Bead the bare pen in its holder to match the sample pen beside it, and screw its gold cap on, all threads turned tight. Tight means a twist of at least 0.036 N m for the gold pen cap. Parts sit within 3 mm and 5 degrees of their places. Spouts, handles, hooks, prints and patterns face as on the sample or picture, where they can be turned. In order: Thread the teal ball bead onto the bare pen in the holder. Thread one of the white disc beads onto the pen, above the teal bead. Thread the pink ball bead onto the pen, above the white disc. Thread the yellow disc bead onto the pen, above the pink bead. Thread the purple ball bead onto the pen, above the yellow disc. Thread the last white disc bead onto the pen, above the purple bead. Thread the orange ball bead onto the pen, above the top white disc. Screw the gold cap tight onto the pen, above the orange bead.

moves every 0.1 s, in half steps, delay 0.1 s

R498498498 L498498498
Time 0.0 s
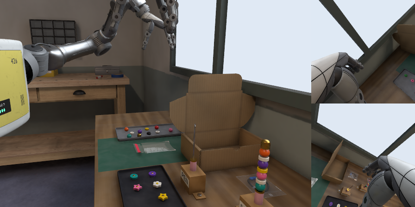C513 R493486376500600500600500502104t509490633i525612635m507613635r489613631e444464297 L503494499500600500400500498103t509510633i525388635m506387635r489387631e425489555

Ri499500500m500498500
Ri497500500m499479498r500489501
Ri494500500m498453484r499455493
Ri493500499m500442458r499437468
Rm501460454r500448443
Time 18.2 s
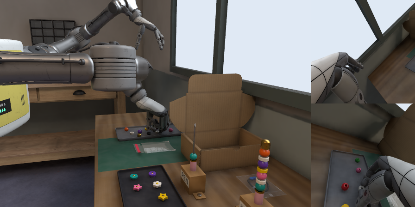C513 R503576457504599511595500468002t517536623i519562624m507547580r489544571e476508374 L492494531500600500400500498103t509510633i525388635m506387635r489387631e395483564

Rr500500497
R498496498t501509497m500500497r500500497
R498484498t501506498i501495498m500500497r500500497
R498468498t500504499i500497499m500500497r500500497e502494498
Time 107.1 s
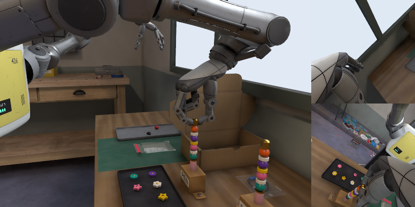C513 R523539369500600499400500505001t518538622i519563623m507549568r489547560e472478340 L492494531500600500400500498103t509510633i525388635m506387635r489387631e394483564

R498500496502616500500t501511496
R498498496502616500500t501511497e465484405
R498498496502616498500t501511497
R496498496502618498500t501511496
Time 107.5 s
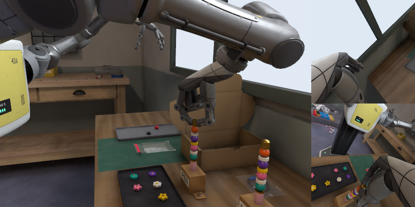C513 R523539369499600498436501576001t518538622i519563623m507549568r489547560e466474321 L492494531500600500400500498103t509510633i525388635m506387635r489387631e394483564

R496498496504618498500t501511496
R498498496504618498500t501511496
R498496496502608496500t501511496
R496496498502570496500t501511496e457478459
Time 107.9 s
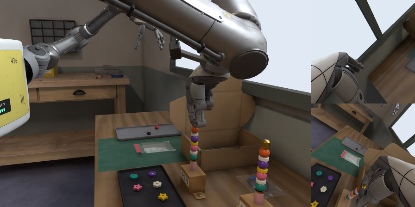C513 R523539368498600499511501599001t518538622i519563623m507549568r489547560e452466304 L492494531500600500400500498103t509510633i525388635m506387635r489387631e394483564

Rt501511496
R498500500502506498500t501511496
R500500498t500507498i501493498
R498498498t500504499i500496499
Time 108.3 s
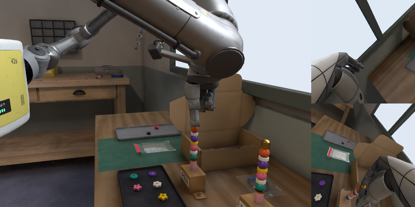C513 R523539368499600500524500597001t518538622i519563623m507549568r489547560e449465301 L493494531500600500400500498103t509510633i525388635m506387635r489387631e395483564

Rt500504499
Rt500503499i501496499
R498498500500502500500t500502499i500499499
R498500498500504500500t500500499i500500499
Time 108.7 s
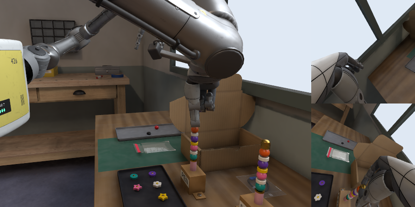C513 R523539368500600500524500597002t518537622i519564624m507549568r489547560e449465301 L492494531500600500400500498103t509510633i525388635m506387635r489387631e394483564

R498498498500500500500i500501500
R496498498500490500500t500499500
R498498500500450500500i500501500
R500500500500410500500t500497500i500503499
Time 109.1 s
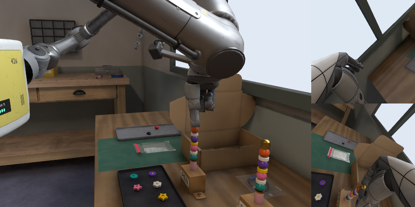C513 R523538368500600500512500599004t517536622i519565624m507549568r489547560e451467302 L492494531500600500400500498103t509510633i525388635m506387635r489387631e394483564

R500500500500388500500
R498500502500382500500i500502500m500500501
R496498502500382500500m500499506r500498505e572542610
R496498502500382502500m500498508r500499505
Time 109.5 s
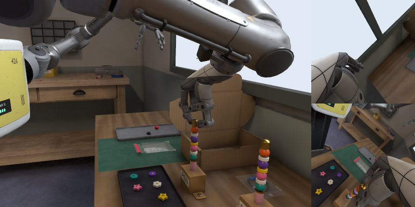C513 R523539368501600501436500577008t517534622i519568624m507548570r489546562e465477318 L493494531500600500400500498103t509510633i525388635m506387635r489387631e394483564

R496496502498384500500m500498508r500499506
R496498502498382500500m500500506r500499505
R496498500496382500500t500500501r500498505e525498602
R494498500496384502500m500500502e509474591
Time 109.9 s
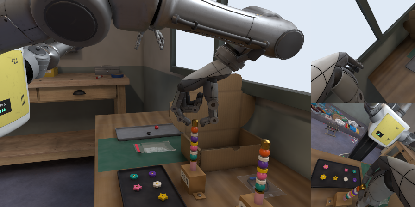C513 R523539369501600501400500505008t517534622i519568624m507547578r489544569e472479338 L493494531500600500400500498103t509510633i525388635m506387635r489387631e394483564

R494496500496382500500m500500502r500499502
R494496498498382500500
R496496496498382500500
R498498496498382500500e473436510
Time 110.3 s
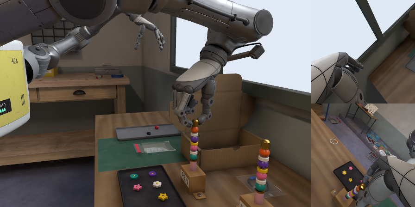C513 R523539369500600501428500430007t517534623i519568624m507547580r489543571e470469346 L492494531500600500400500498103t509510633i525388635m506387635r489387631e394483564

R498496496498382498500i499500500
R498496496498384498500
R498496498500384498500
R498496498500382500500e460454447
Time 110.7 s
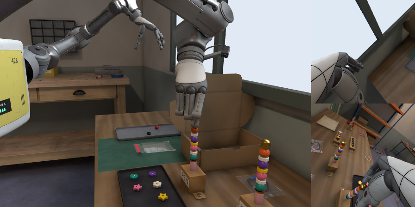C513 R523539369500600500504500400008t517534623i518568624m507547580r489543571e462456340 L492494531500600500400500498103t509510633i525388635m506387635r489387631e394483564

R498496496500384500500
R496496498500384498500
R498496498502384498500e457490405
R498498498502384500500
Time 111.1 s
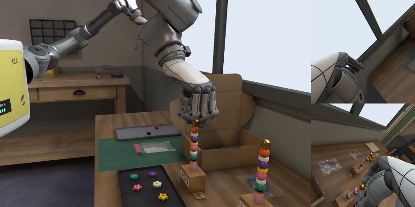C513 R523539368500600500576500435008t517534623i518568624m507547580r489543571e453450324 L492494531500600500400500498103t509510633i525388635m506387635r489387631e395483564

R498498498502384500500
R498500496502392498500
R500498494502430496500e475532434
R500496496502472498500
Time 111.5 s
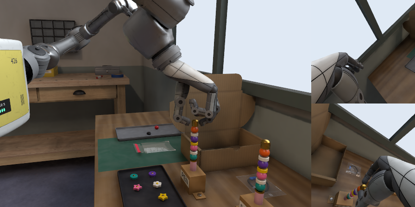C513 R523539368500600499600500500008t517534623i518568624m507547580r489543571e446456305 L492494531500600500400500498103t509510633i525388635m506387635r489387631e394483564

hold
R498498500
Rt500502500i500498500
R496502496502498500500t501506500i501495500
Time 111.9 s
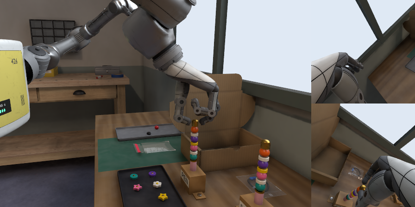C513 R523538368500600499600500503007t517534623i518568624m507547580r489543571e446456305 L492494531500600500400500498103t509510633i525388635m506387635r489387631e395483564

R496502498502496500500
Rt501506500i501495500
R498498498500504500500t500503499i500497499
R498498498500508500500t501507497i501493496m500500497r500500498
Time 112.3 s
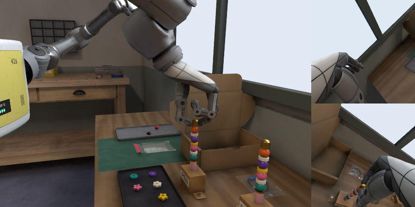C513 R523539368500600500600500503001t518538623i519565625m507547580r489543571e445456304 L492494531500600500400500498103t509510633i525388635m506387635r489387631e395483564

R498500500500514500500t501511495i502489494r500500497
R498500500500550500500t501512495i502489494m500500496r500500497
R498498500500590500500t501512496i502489495m500500497r500500497e536466587
R498496500498612500500t501512496m500500497r500500497
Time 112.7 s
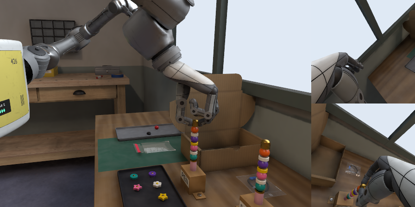C513 R523539368499600501595501470000t518539622i519564623m507547576r489543568e449452313 L492494531500600500400500498103t509510633i525388635m506387635r489387631e395483564

R498498500498616500500t501511496m500500497r500500497
R498498500498616500500t501511496m500500497r500501497e550502612
R498498498498618500500t501511496m500500497r500501497
R496498500498618500500t501511496m500500497r500501497
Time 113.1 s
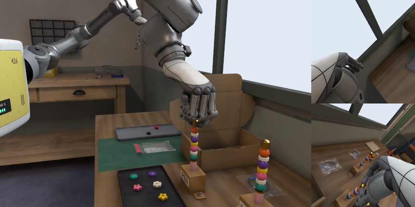C513 R523539368500600501543501410000t518539622i519564623m507547572r489544563e458451333 L493494531500600500400500498103t509510633i525388635m506387635r489387631e395483564

R496498500498618502500
R498498500498616502500t501511496m500501497r500501498
R498500500500616500500e542562551
R498500500500616500500
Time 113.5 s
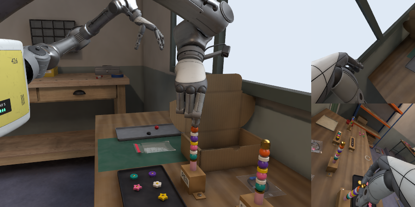C513 R523539369500600500462500408000t518540622i519564623m507548569r489545561e466461345 L493494531500600500400500498103t509510633i525388635m506387635r489387631e395483564

R498498500500616500500
R498500498500616500500
R498500498502614500500
R498500496502616500500
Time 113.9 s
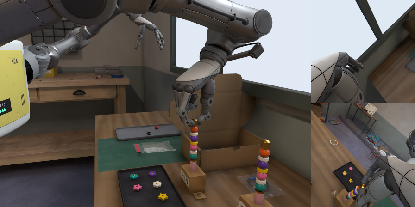C513 R523539369501600499406500465000t518540622i519564623m507548568r489545561e472474345 L493494531500600500400500498103t509510633i525388635m506387635r489387631e394483564

R498500496502616500500e508540452
R498500496502616500500
R498498496502616500500
R498498496502616498500
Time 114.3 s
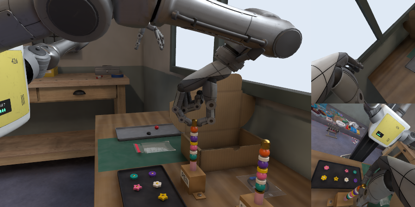C513 R523539369500600498410500544000t518540622i519564623m507548568r489545561e470478331 L492494531500600500400500498103t509510633i525388635m506387635r489387631e394483564

R498498496502616498500e453470400
R496496498504618498500
R496498498504618498500
R498498496504618498500
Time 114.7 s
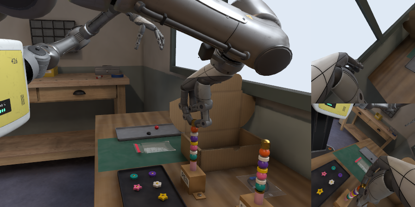C513 R523539369499600498472501596000t518540622i519564623m507548568r489545561e459470311 L492494531500600500400500498103t509510633i525388635m506387635r489387631e394483564

R498496496502610496500e433464429
R498496498502570496500
R498496500504528496500
R498498500502506498500
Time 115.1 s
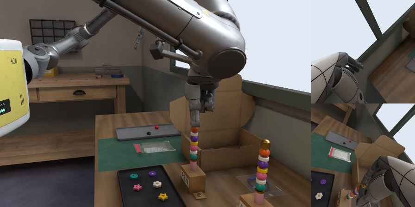C513 R523539368499600500523500597000t518540622i519564623m507548568r489545561e450465302 L492494531500600500400500498103t509510633i525388635m506387635r489387631e394483564

hold
hold
R496498498500502500500t501508497i501491496r500501500
R498498498500504500500t500503499i500497499
